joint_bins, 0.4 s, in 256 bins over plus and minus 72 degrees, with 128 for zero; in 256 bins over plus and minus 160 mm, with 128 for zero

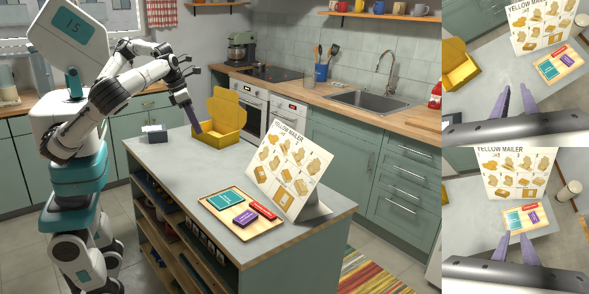R joints 137 30 -109 97 -69 82 61, 502 -128 346, 37 0 -93, 0 -100 0, 28. L joints 138 29 -110 97 -69 81 62, 500 122 347, 38 0 -93, 0 -100 0, 29. Torso joints 397. Base. Camera 372 -1267 808, 17 89 -43, 98 -19 0

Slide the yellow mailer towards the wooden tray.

128 128 128 128 128 128 128 56 128 128 128 128 128 128 128 58 128 159 131 148
